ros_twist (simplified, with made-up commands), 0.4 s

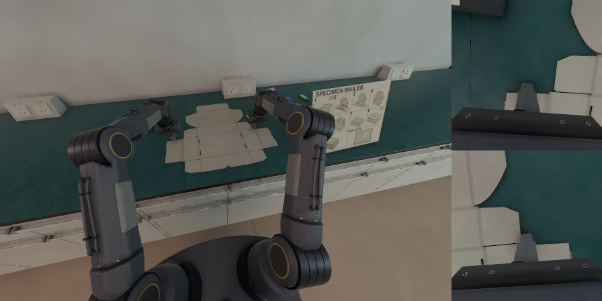R 684 -313 15, 30 -2 -95, -1 -100 2, 0. L 679 140 14, 24 -1 -97, 0 -100 1, 0. Base. Camera 51 -18 573, 65 -13 -75, -20 -98 0

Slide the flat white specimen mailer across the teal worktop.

right_twist: {linear: {x: -0.095, y: 0.079, z: -0.002}, angular: {x: 0.01, y: 0.24, z: 0.02}}
right_gripper: {position: 0.000}
left_twist: {linear: {x: -0.096, y: 0.076, z: -0.001}, angular: {x: 0.00, y: 0.20, z: -0.01}}
left_gripper: {position: 0.000}
cmd_vel: {linear: {x: -0.001, y: 0.000}, angular: {z: 0.002}}
